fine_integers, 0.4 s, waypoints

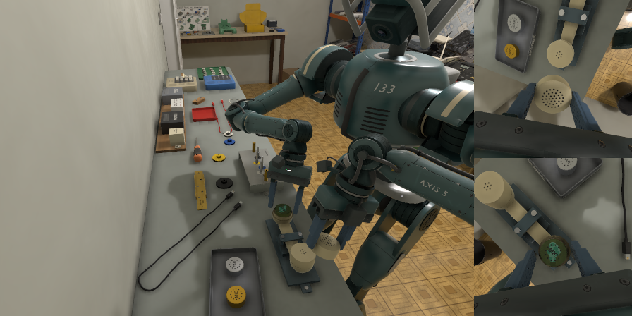R 352 17 81, 30 25 -92, 64 -77 0, 60. L 392 219 157, 29 0 -96, -92 28 -28, 57. Base. Camera 740 518 629, -38 -76 -53, -89 45 -1
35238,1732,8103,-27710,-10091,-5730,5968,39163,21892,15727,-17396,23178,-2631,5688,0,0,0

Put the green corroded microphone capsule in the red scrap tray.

35240,1733,8127,-27712,-10087,-5732,2130,39161,21894,15730,-17397,23178,-2630,4695,-5,1,0
